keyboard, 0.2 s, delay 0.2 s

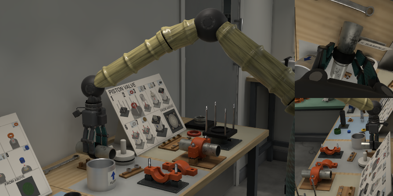R -208 591 1711, 0 100 -1, 55 1 83, 63. Camera 683, 0 23 97, 100 2 0

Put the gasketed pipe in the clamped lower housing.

> d29 r26 s7 i1 e9 j4 x10
